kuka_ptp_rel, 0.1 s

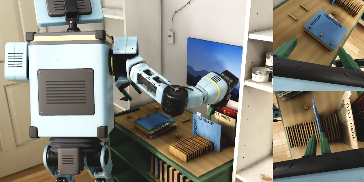R joints -53 32 81 100 -81 93 97, 47 -642 200, 33 28 -90, 62 -79 -2, 12. L joints 83 -6 -86 74 -85 54 -44, 356 -246 177, -30 -65 -70, -91 41 1, 110. Torso joints 477. Base. Camera -1315 -407 817, 94 8 -34, 8 -100 -4

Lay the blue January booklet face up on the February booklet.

R: PTP_REL {A1 0.02, A2 0.02, A3 -0.01, A4 -0.05, A5 -0.01, A6 0.01, A7 -0.03}
